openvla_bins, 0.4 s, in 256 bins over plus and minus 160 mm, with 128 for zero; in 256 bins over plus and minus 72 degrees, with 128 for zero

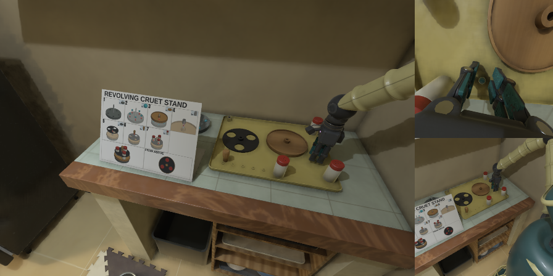R 459 72 791, 0 77 64, 41 -58 70, 32. Base. Camera 596, 0 -77 -64

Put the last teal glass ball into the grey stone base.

128 134 133 128 128 128 72 128 128 128
